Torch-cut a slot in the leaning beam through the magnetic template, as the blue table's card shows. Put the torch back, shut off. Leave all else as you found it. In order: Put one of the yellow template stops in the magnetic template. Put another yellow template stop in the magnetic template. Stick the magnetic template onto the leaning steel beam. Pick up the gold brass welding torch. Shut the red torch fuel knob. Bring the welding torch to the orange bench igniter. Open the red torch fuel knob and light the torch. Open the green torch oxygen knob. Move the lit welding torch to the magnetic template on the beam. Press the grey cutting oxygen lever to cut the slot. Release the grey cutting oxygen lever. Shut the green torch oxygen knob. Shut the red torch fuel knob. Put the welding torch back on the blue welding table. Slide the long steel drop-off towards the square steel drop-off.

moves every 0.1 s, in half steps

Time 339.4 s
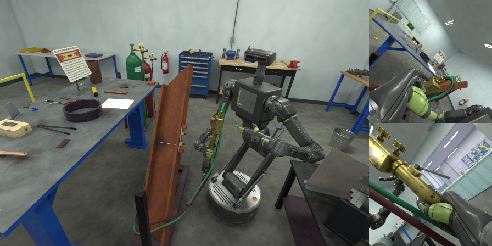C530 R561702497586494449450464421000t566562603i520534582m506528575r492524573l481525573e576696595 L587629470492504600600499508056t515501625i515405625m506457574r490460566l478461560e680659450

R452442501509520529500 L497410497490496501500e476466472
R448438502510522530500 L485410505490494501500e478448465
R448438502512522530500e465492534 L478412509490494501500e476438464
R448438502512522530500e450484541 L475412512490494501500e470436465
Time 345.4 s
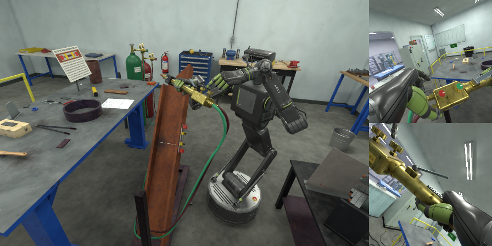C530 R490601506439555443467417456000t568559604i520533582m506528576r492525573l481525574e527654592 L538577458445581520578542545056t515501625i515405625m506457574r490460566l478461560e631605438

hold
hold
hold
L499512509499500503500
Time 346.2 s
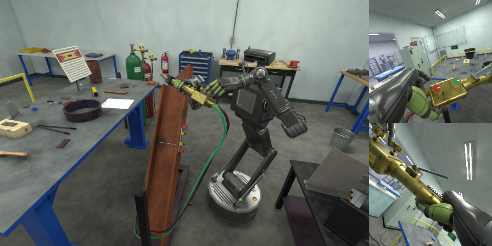C530 R490601506439555443467417456000t568560604i520533582m506528576r492525573l481525573e527654592 L535585460442579519577545546056t515501625i515405625m506457574r490460566l478461560e632610437

L483532514499500503500
L485524511
L488518510
hold
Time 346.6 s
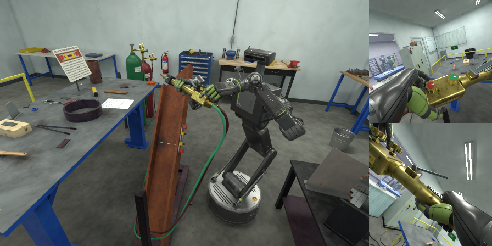C530 R490601506439555443467417456000t569559603i520533582m506528576r492525573l481525574e527654592 L531591461441579519576546545056t515501625i515405625m506457574r490460566l478461560e631613437

L502500506
hold
hold
hold
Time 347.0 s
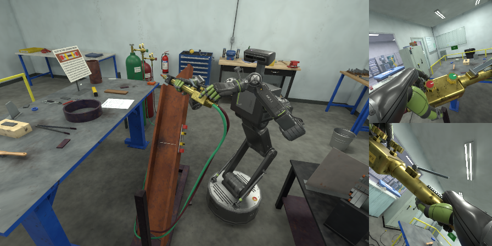C530 R490601506439555443467417456000t568560604i520533582m506528576r492525573l481525573e527654592 L531591461441579519576546545056t515501625i515405625m506457574r490460566l478461560e631614437

hold
R507486508
hold
hold
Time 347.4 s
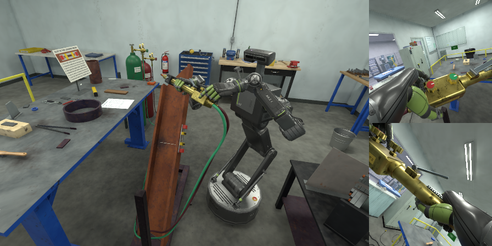C530 R490601506439555443467417456000t568559604i520533582m506528576r492525573l481525573e527653592 L531591461441579519576546546056t515501625i515405625m506457574r490460566l478461560e631614437

hold
Lt500496500i500506500
hold
Lt500496500i500506500
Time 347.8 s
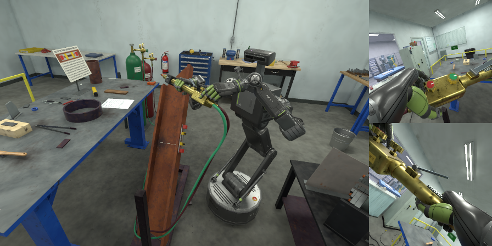C530 R490601506439555443467417456000t568559604i520533582m506528576r492525573l481525574e527653592 L531591461441579519576546546050t515498625i515410625m506457574r490460566l478461560e631614437

Lt500496500i500506500
Lt500496500i500506500
Lt500496500i500506500
Lt500496500i500500501
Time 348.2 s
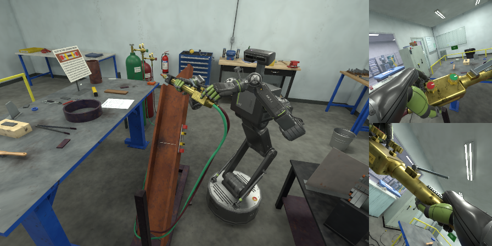C530 R490601506439555443467417456000t568559604i520533582m506528576r492525573l481525573e527653592 L531591461441579519576546546043t515494625i515415625m506457574r490460566l478461560e631614437

Lt500496500i500499500
hold
R504488507491500486500 Lt500501500i501499500
Lt500488499i501514500m500500498r500500499l501499498
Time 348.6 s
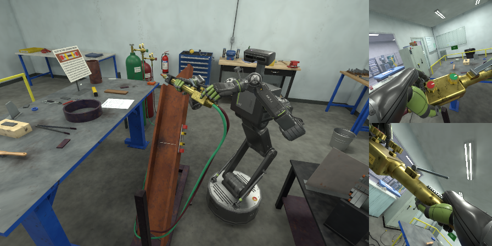C530 R490601506439555443466417456000t569559603i520533582m506528576r492525573l481525573e527653592 L531591461441579519576546546043t515492625i515412625m506457574r490460566l478461560e631614437

Lt501473496i502527497m500500497r500500497l501500497
Lt502464493i503537493m500500497
Li503535493m500500497r500500497l501500497
Lt503463492i504537492m500500497r500500497
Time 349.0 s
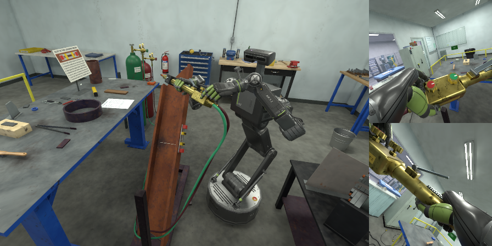C530 R490601506439555443466417456000t568559604i520533582m506528576r492525573l481525573e527653592 L531591461441579519576546546039t515489624i515415625m506456571r490460563l479461556e631614437

Lm500500497l501499497
Lm500500497r500500497
Lm500500497l500500498 B500500499
R506488504 Lm500500497r500499497l500500498 B500503491
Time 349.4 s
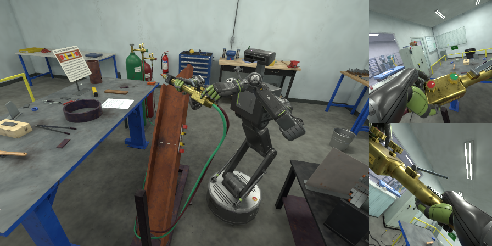C530 R490601506439555443466417456000t569559603i520533582m506528576r492525573l481525573e527654592 L531591461441579519576546546038t516489625i516415626m506456567r490460560l479460554e631614437

B501507477
Lm500500497r500499498l500499498 B502511461
B502514448
B503518438
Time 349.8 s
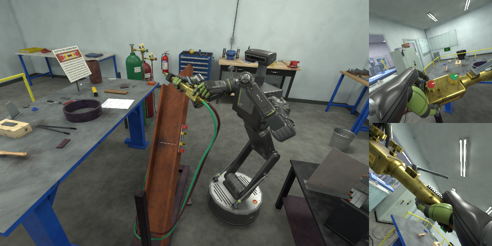C530 R486601518433555450462417460000t568559604i520533582m506528576r492525573l481525573e532654599 L522591469444579525581546537038t515489625i516415626m506456564r490459557l479460552e619614434

R508486504494498487500 Lm500499499r500499499l500499499 B503520431
R508486504 B503520428
B503520430
R508488506493500490500 Lr499499499 B504518436
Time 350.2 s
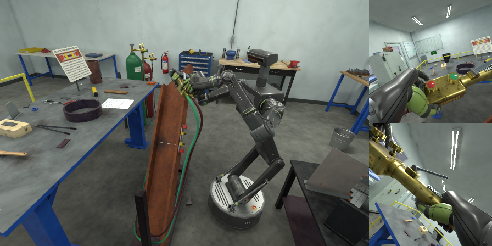C530 R482601544424555466453417470000t568559604i520533582m506528576r492525573l481525573e543653612 L505591488451579537587546518039t516489625i516415626m506455563r490458556l478459551e594614431

R508488504493500490500 B503516442
R505488503493500490500 B502513454
B501509468
B501505484
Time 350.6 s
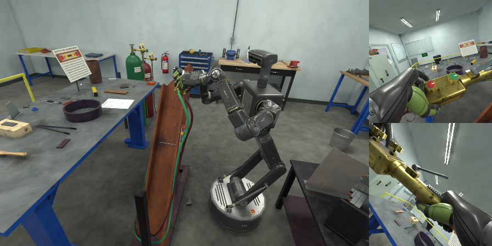C530 R482601558420556477449417475000t568559604i520533582m506528576r492525573l481525573e553653618 L498591499456579543589545506039t516489625i516415626m506455563r490458556l478459551e577614433

B501504493
B502509490
B505518479
R505490496493500492500 B507527467
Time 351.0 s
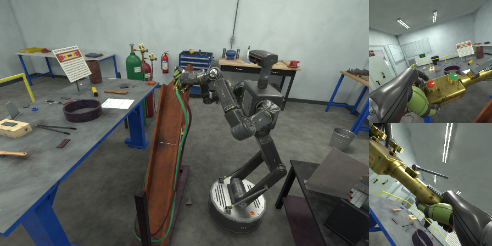C530 R482601561419556480448417478000t568559604i520533582m506528576r492525573l481525573e554653617 L495590502458579545589546502039t516489625i516415626m506455563r490458556l478459551e572614431

B510535457
B513543449
B515549442
B516553436
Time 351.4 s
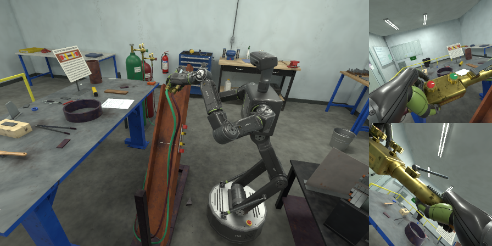C530 R480601565418556494445418486000t569559603i520533582m506528576r492525573l481525573e561652611 L484591505466579551588545488039t516489625i516415626m506455563r490458556l478459551e550614424

R506488500491500492500 B517556431
L505496503 B518558429
R507488502492500494500 B519560426
B519559429
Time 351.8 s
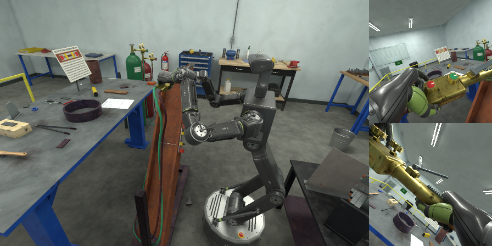C530 R480601572418557510443418496000t568560603i520533582m506528576r492525573l481525573e568652600 L472591512477579557584546471039t516489625i516415626m506455563r490458556l478459551e518614420

R506490500492500494500 B518557431
B517554434
B515549441
R511490503491500497500 B513544447
